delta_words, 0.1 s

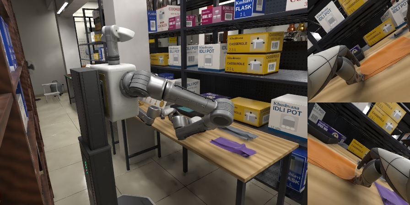R 282 563 1223, 43 84 33, 71 -54 45, 16, tips 15 28 134, 17 73 135, 7 47 80, -11 43 71. L 150 563 1408, 48 84 26, -71 55 -45, 16, tips 15 -28 134, 17 -73 135, 7 -47 80, -11 -43 71. Base. Camera 597, -2 28 96, 100 6 0

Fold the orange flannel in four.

R left 1 near 1t500499500i500500500m500500500r500500500 L left 1 near 1 close 1t500500500i500500500m500500500r500500500 B500500500
